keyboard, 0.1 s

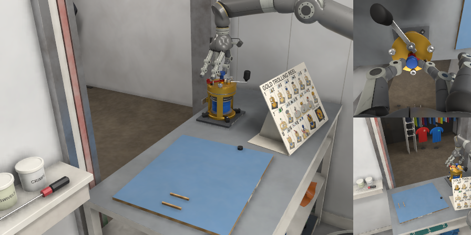R 193 479 1568, 0 100 0, -65 -1 -76, 25, tips 0 -26 175, 30 115 164, 0 22 178, -30 114 166. Base. Camera 1522, -2 41 91, 100 4 0

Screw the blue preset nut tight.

> e9 x15 index 0 -2 1 ring 0 -2 1
